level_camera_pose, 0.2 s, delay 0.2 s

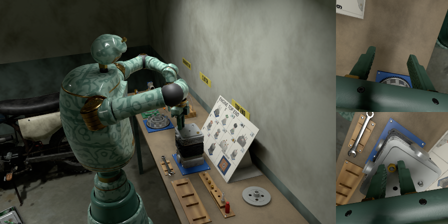R 20 770 1368, 0 100 0, 48 0 88, 20. L -7 770 1581, 7 98 -20, -97 1 -26, 56. Base. Camera 976, -3 45 89, 100 6 0
R505692592500600500548500588020 L498692645507598480403501474056 B500500500

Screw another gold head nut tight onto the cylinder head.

R505692592500600500457500590020
